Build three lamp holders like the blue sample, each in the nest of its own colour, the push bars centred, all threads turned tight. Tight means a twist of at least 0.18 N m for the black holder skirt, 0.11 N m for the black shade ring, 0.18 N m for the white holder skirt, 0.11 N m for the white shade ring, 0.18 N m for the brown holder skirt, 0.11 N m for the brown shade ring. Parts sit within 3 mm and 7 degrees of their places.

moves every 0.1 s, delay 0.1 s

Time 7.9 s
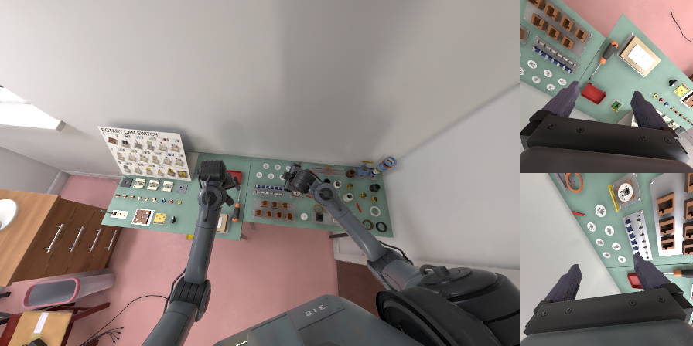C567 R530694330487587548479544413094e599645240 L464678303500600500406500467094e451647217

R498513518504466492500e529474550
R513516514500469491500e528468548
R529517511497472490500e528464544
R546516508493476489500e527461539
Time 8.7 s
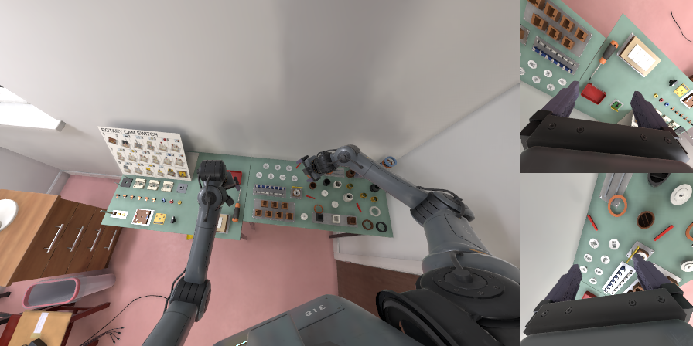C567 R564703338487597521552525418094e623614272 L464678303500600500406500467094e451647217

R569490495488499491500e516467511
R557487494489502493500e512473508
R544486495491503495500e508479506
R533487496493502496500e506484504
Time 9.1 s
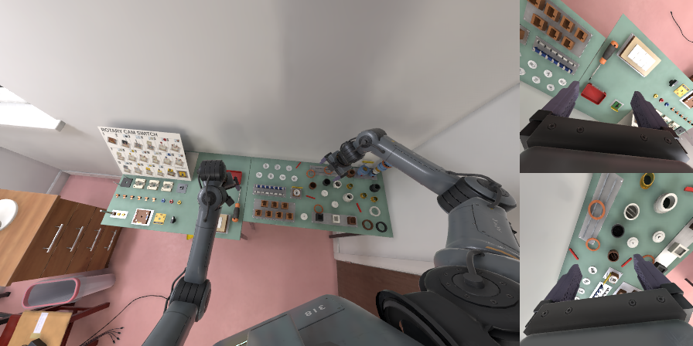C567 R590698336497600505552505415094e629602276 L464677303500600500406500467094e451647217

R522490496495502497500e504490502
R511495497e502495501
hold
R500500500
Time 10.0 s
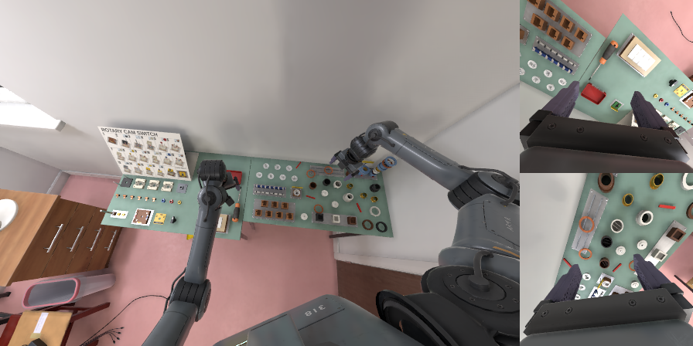C567 R596696335500600500551500414094e630599276 L464678304500600500406500467094e451648217

R499516500e499517501 L500517499e500517500
R500522500e499521501 L500522500e500520499
R500526500e498523501 L500526500e501521499
R500524500e499522500 L500523500e500521499
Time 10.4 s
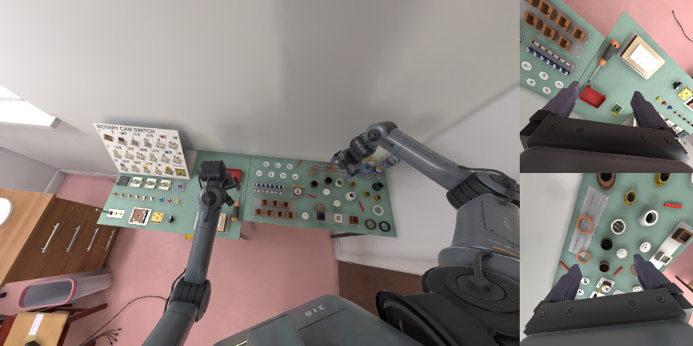C567 R592694336500600500552500415094e626597278 L460677303500600500406500466094e449645216

R500522499e499521500 L500522500e500521500
R501520500e500520500 L500520500e500520500
R501518500e500519500 L500519500e500520500
R500518500e500520500 L500518500e500520500
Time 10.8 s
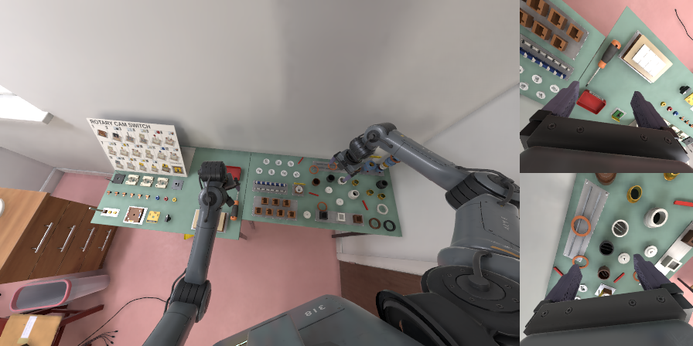C567 R595693333500600500552500414094e629596274 L463675300500600500406500466094e451643213

R500519500e500520501 L500519500e500520500
R500521500e499520501 L500521500e500520500
R500520500e499520501 L500520500e500520500
R500520500e500520500 L500520500e500520500
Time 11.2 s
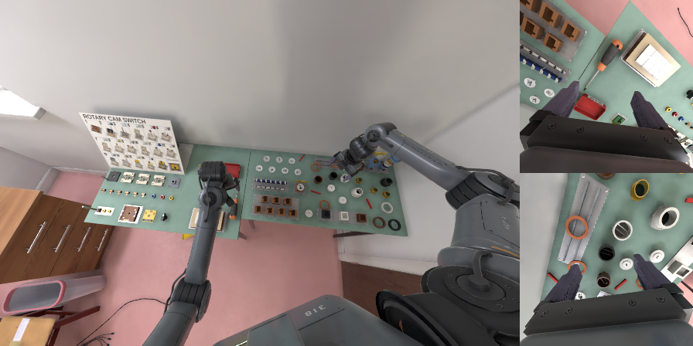C567 R592700333500600500551500414094e626601274 L460682301500600500406500467094e447649214

R500519500e500520500 L500519500e500520500
R500519500e500520500 L500519500e500520501
R500515500e501518500 L500515500e499520502
R500509500e501513500 L500509500e499515502
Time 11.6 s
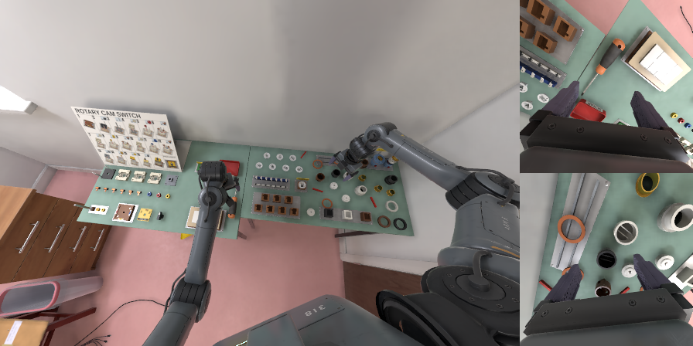C567 R598696333500600500551500414094e631599275 L465679301500600500406500467094e453648215

R500503500
hold
hold
hold
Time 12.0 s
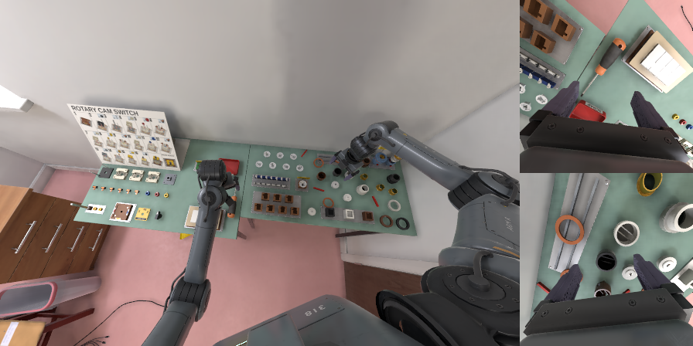C567 R596694336500600500550500414094e630598277 L463677305500600500405500468094e450646219

L500501500
R500501500500500500460
R500500500500500500460
R500500500500500500460
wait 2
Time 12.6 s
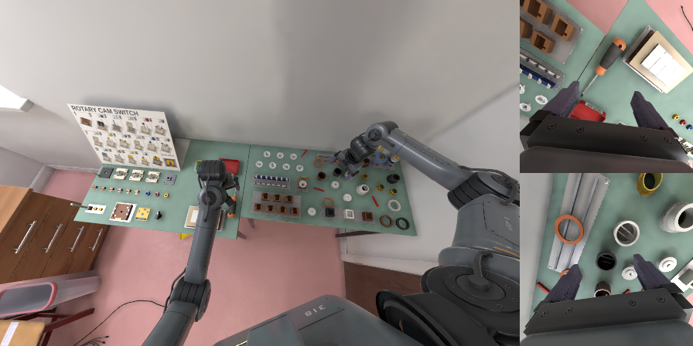C567 R593697335500600500551500414090e627601276 L461680304500600500406500467094e448649218

R500500500500500500470
hold
hold
hold
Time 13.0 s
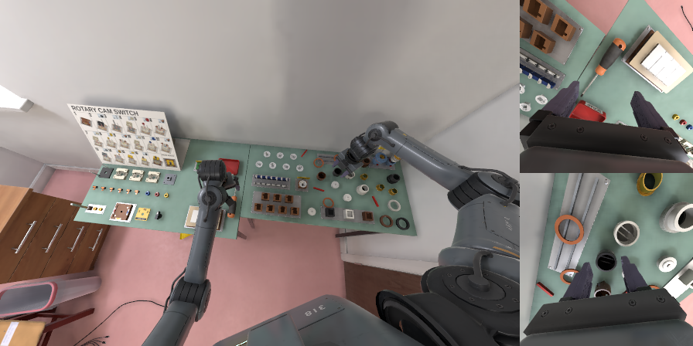C567 R593697335500600500551500414053e627601276 L461680304500600500406500467094e448649218

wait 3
R500507501499500500500
R501514501
R500518500
R500518499
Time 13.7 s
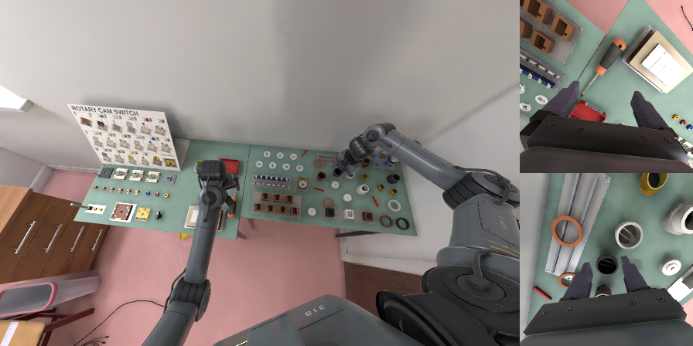C567 R596700336500600499550500414053e628601278 L463677305500600500405500468094e450646219

R500511500500501500500
hold
hold
R500500500500500500480
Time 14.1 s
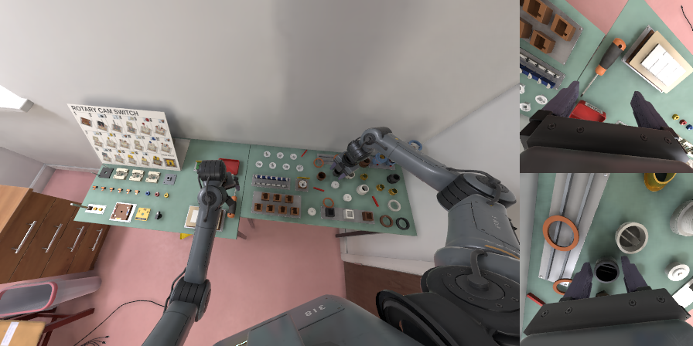C567 R593705336500600499550499413053e624605277 L461680304500600500406500467094e448649218

hold
hold
hold
hold
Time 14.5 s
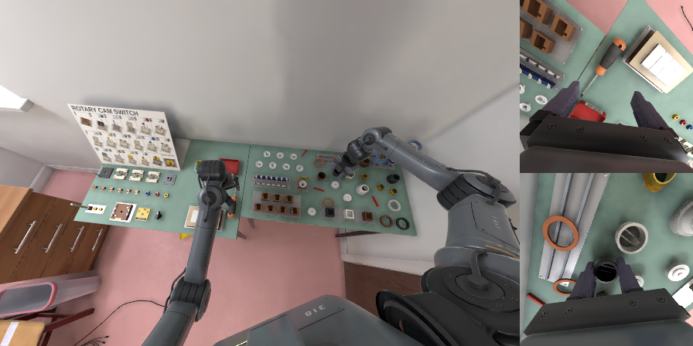C567 R593705335500600499550499413039e624605277 L461680304500600500406500467094e448649218

hold
hold
R500500500500500500490
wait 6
R500489499
R499479497
R497478490500501500500
R493482479500502500500
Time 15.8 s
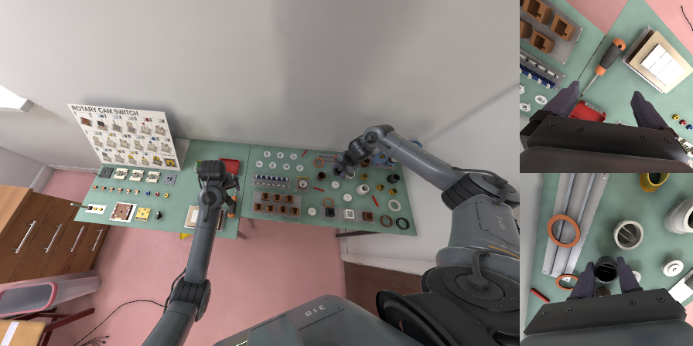C567 R593699335500600500550500413039e627601276 L461680304500600500406500467094e448649218

R489489467500503500500
R487494458500504500500
R484496452500505500500
R483496450499505501500
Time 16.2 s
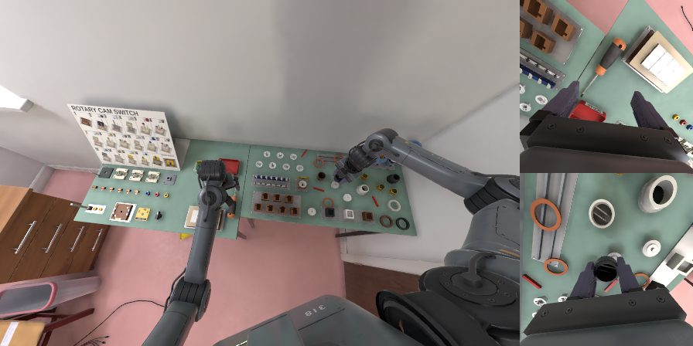C567 R591692320501600500545500411039e637592270 L463677305500600500405500468094e450646219

R483496449499505501500
R484496451500505500500
R485497454500504500500
R486498459499504500500
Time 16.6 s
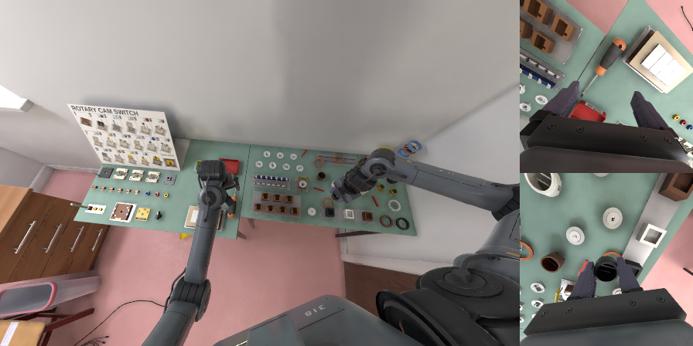C567 R583690298500600500538500407039e641587266 L463677305500600500405500468094e450646219

R490503471499503500500
R495507484
R498506493
hold
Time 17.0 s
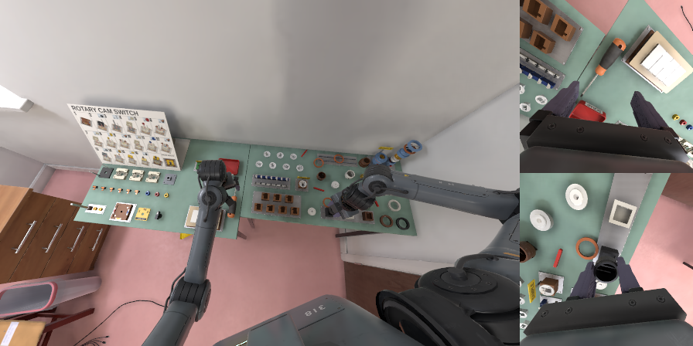C567 R577694286500600499535499406039e638591264 L461680304500600500406500467094e448649218

R500500500
hold
hold
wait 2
R501504501
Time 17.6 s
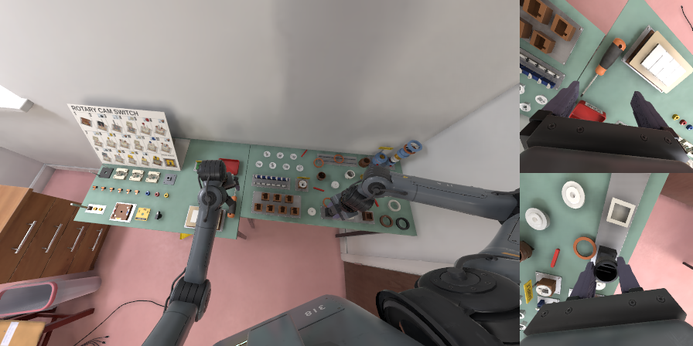C567 R576695286500600499535499406039e638591264 L461680304500600500406500467094e448649218

R501508501501500500500
R500510500
R500508500
R501505500
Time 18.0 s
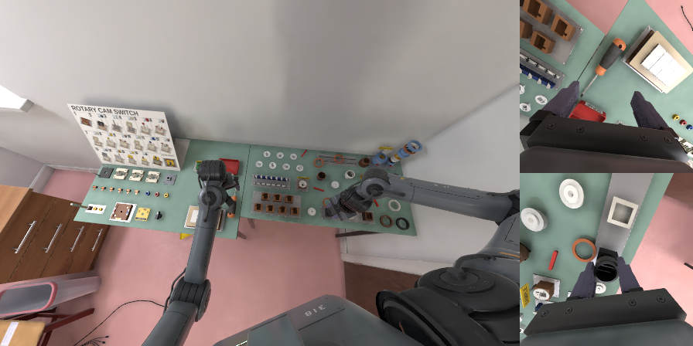C567 R577698286500600500535500406039e638592264 L461680303500600500406500467094e448649218

R500502500
hold
hold
R500502500
R500505500500500500510
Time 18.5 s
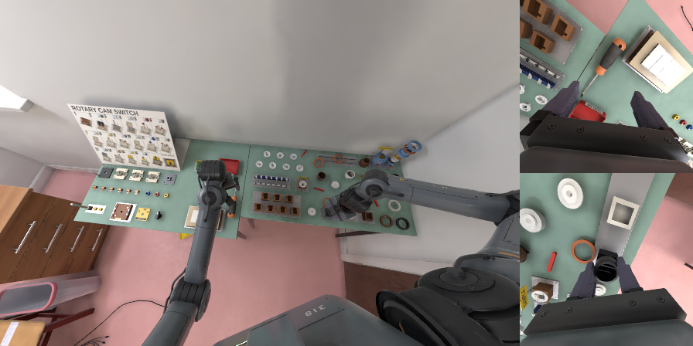C567 R577699286500600500535500406039e638593264 L461680304500600500406500467094e448649218

hold
hold
R500500500
hold
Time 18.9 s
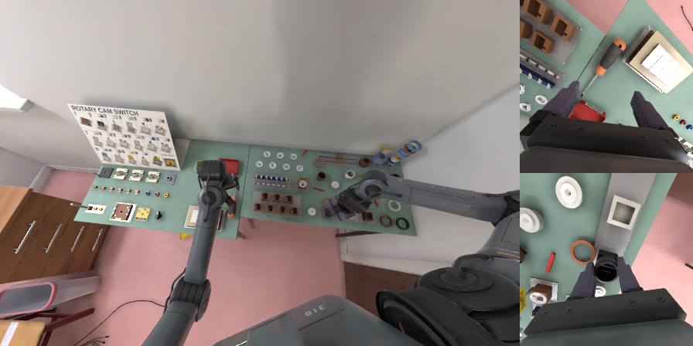C567 R577700286500600500535500406046e638593264 L461680304500600500406500467094e448649218

hold
hold
hold
R500489501500501500471
R499478502500502500500
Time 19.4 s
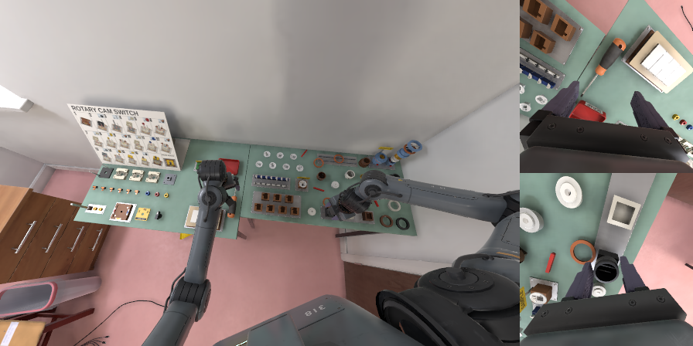C567 R577698286500600500535500406049e638592264 L461680303500600500406500467094e448649218

R496477511500507500500
R491482521500514500500
R485490534500522500500
R481497543500528500500e479527520
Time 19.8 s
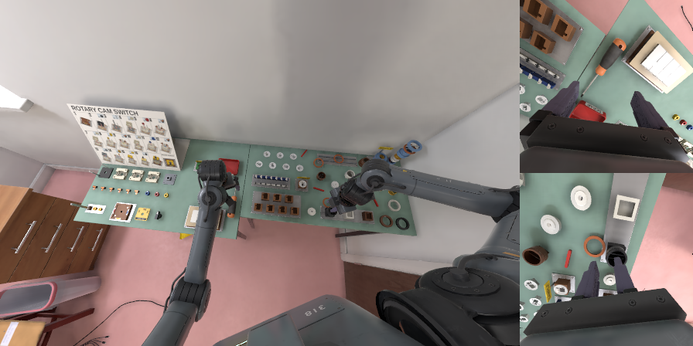C567 R574691293500600501520501402022e637592266 L461680303500600500406500467094e448649218

R480500546499530500500e475523526
R481501545500529500500e475514528
R485509535500523500500e478507524
R490518523500516500500e483508515
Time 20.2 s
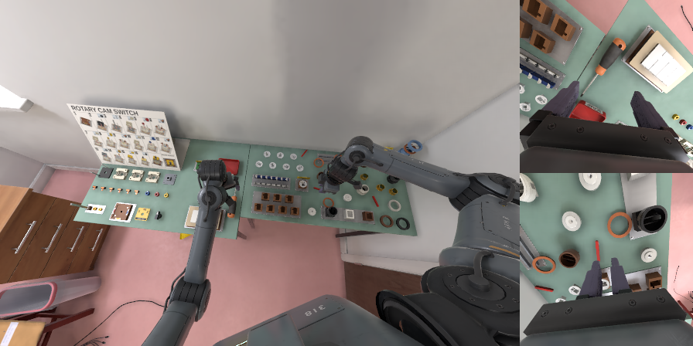C567 R568689314500600500473500404020e628599279 L463677305500600500405500468094e450646219

R496524511500508500500e489511506
R499525503
R500516500
R500504500501500500500
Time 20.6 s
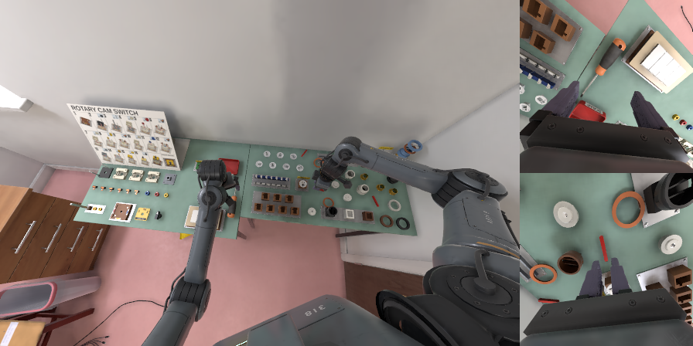C567 R564701316500600499467499406020e621606280 L461679303500600500406500467094e448649218

hold
R501500500
hold
R500500500
hold
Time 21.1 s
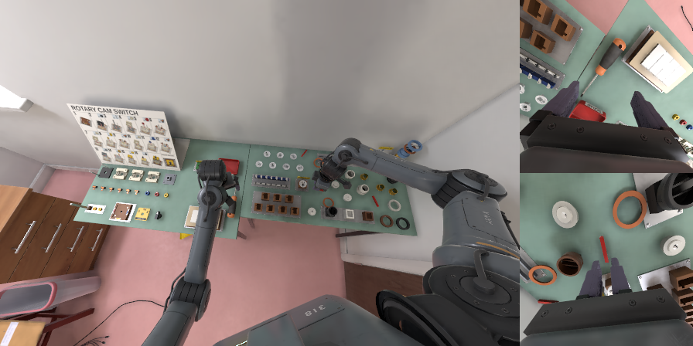C567 R564701316500600500466500406020e622606280 L461679304500600500406500467094e448649218

hold
R500507500
R501514500500499500500
R501516499
R500514499
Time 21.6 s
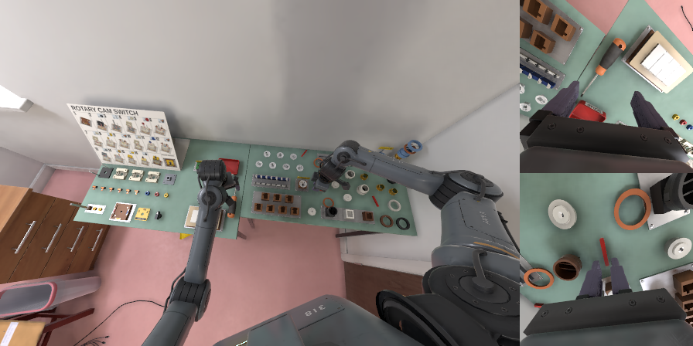C567 R567703317500600500467500406020e623605280 L463677305500600500405500468094e450646219

R500508500
hold
hold
R500500500500500500480
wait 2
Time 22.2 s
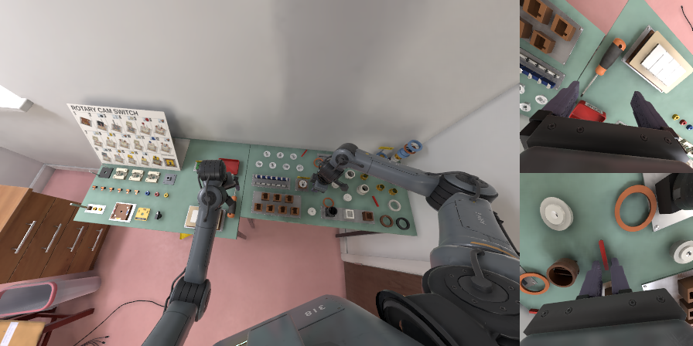C567 R564708316500600500467500405020e620608279 L461679304500600500406500467094e448649218

hold
hold
hold
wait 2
R502491499500505500500
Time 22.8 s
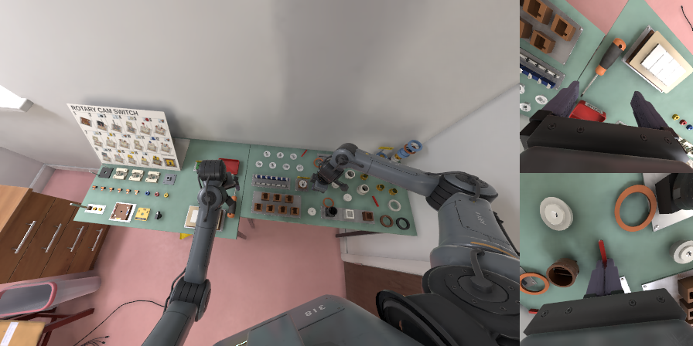C567 R564708316500600500467500405006e620608279 L461679304500600500406500467094e448649218

R505482496500512500500
R510481493500524500500
R514483489500535500500
R517482485500544500500
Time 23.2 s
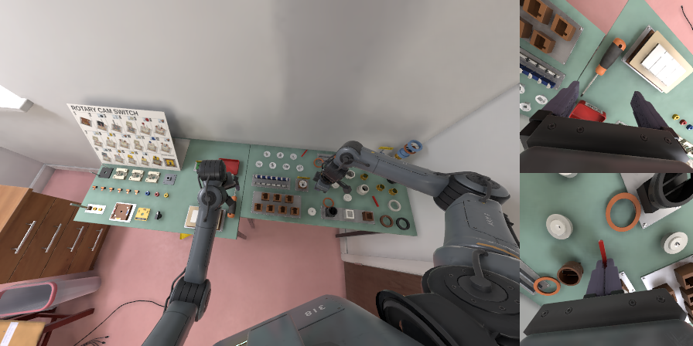C567 R570698315500600500442500418006e628601277 L463677305500600500405500468094e450646219

R519481484499550500500
R519481485499551500500
R517483486500548500500
R514494488500538500500
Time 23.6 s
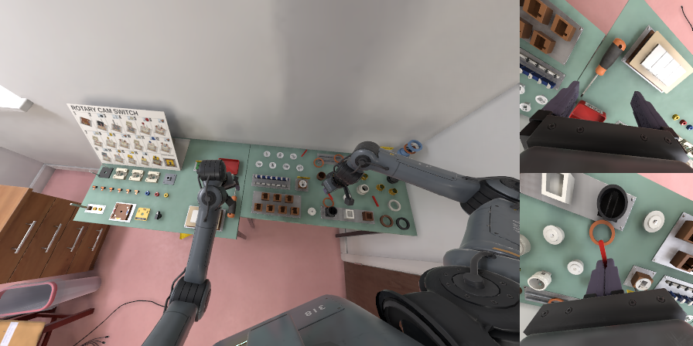C567 R575693307500600500403500478006e633595271 L461679304500600500406500467094e448649218

R510507491500527500500
R505518496500514500500
R502522499500504500500
R500515500
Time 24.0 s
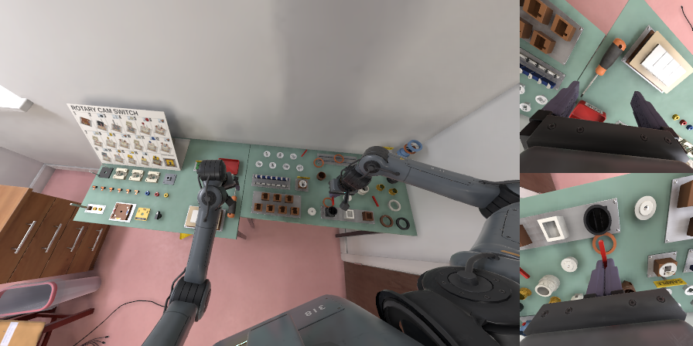C567 R579697304500600500401500511006e634596269 L461679303500600500406500467094e448649218

hold
R500500500
hold
hold
hold
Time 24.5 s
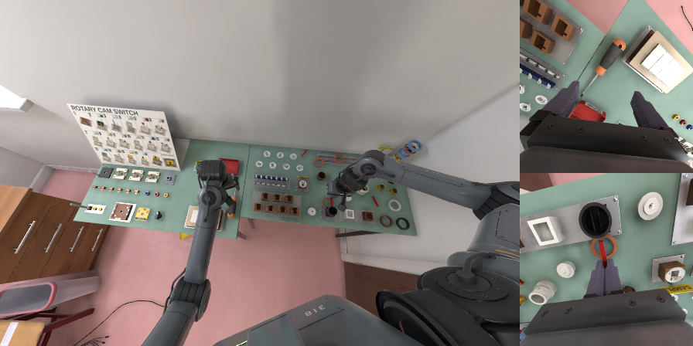C567 R582696305500600500401500512006e637594269 L463677305500600500405500468094e450646219

hold
R499500497
R499500493
R499500491
R499500491
R498500490
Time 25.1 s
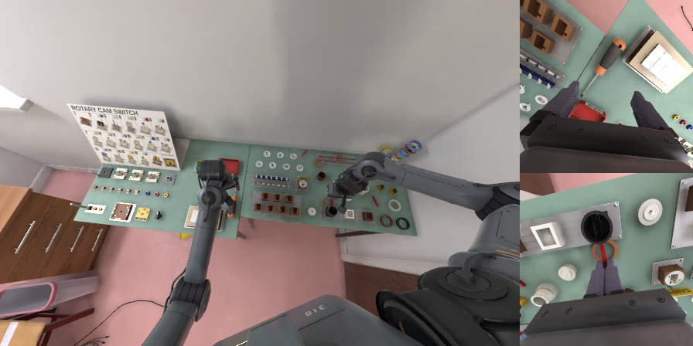C567 R578699301500600500401500511006e635596268 L461679303500600500406500467094e448649218

R498500489
R499500487
R499500487
R499500492
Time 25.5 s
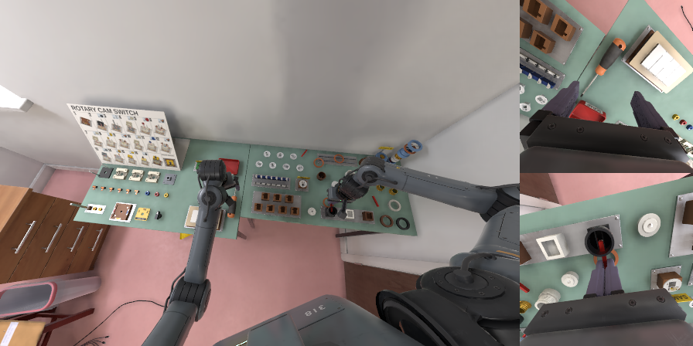C567 R578699296500600500401500511006e636594267 L461679304500600500406500467094e448649218

hold
R500500500500500501500
hold
hold
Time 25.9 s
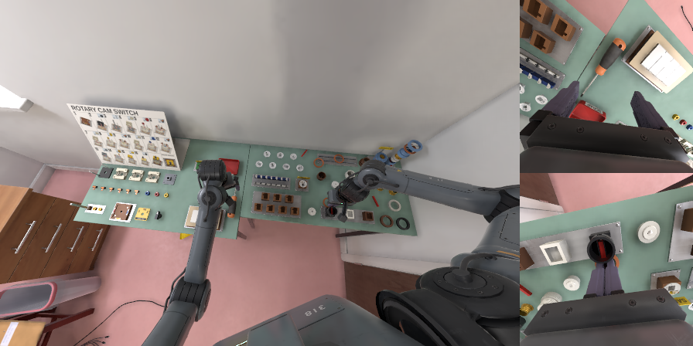C567 R580696296500600500401500512006e639591267 L463677305500600500405500468094e450646219

R500500500500500500510
R500500500500500500507
hold
hold
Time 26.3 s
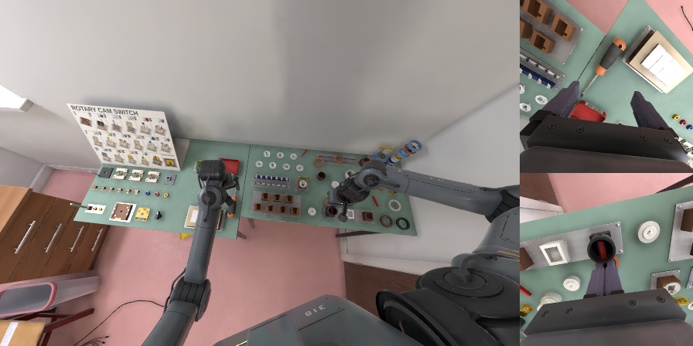C567 R578699295500600500401500511016e636594266 L461679304500600500406500467094e448649218

R500500501
R501500509
R502501517
R505501515
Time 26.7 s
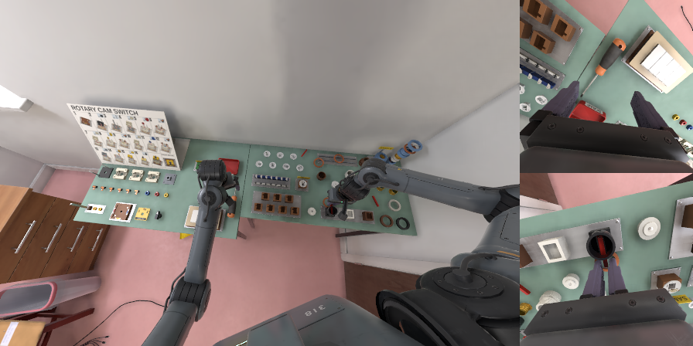C567 R578699298500600500401500511013e636595267 L461679304500600500406500467094e448649218

R507501508
R508502500
R505502493
R501501489
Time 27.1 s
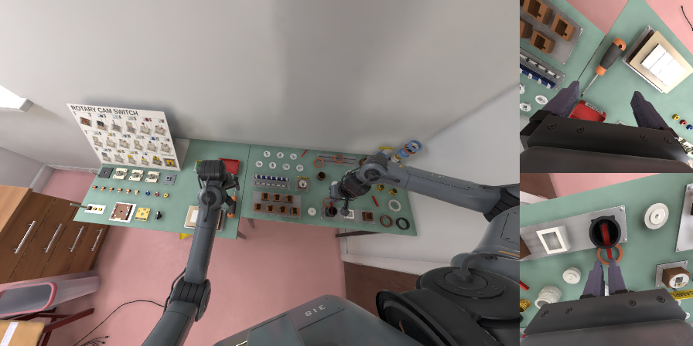C567 R584697300500600500401500512013e639591267 L463677305500600500405500468094e450646219

R499500489
R499500493
hold
hold
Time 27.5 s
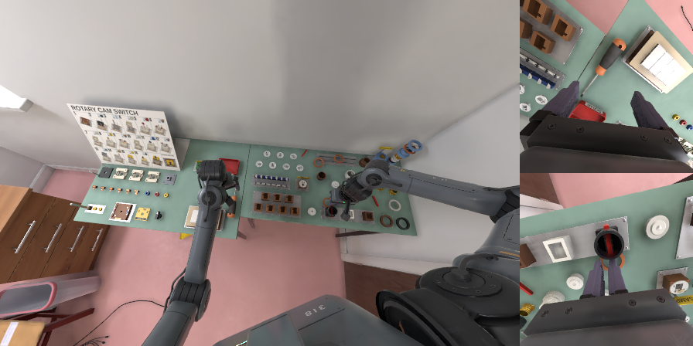C567 R581700296500600500401500511013e637592266 L461679304500600500406500467094e448649218

R500500502
R501500503
R500500503
hold
hold
